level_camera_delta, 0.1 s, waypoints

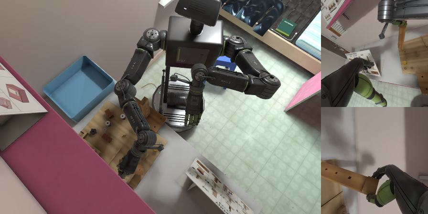R -172 992 84, -63 77 5, -10 -1 -99, 44, tips 15 16 124, 25 75 126, 7 75 125, -10 43 56, -22 42 51. L 138 910 323, 0 100 0, 11 0 99, 96, tips 15 12 123, 21 -106 124, 4 -106 125, -13 -107 122, -28 -104 102. Base. Camera 1261, 1 93 36, 100 -1 0

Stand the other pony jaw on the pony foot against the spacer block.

R489482551492490488486t504540487i497478495m499480493r500499500l501498501 L501500500500500500500 B500499500
